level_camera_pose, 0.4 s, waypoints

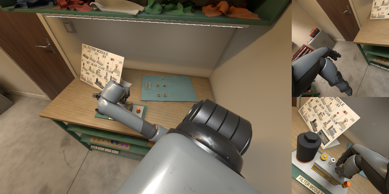R -136 493 417, -2 100 4, 10 -4 99, 4, tips 17 34 123, 24 52 125, 6 57 124, -14 43 57. L -548 370 47, 0 100 0, 74 0 -67, 96, tips 17 13 122, 29 -106 123, 6 -107 125, -18 -107 121. Base. Head -48 48. Camera 624, 0 74 67, 100 0 0
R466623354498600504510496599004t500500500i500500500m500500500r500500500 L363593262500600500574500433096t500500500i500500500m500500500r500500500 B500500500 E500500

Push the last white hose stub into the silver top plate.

R466623355498600504510496599000t499507498i500499500m500495498r500499501
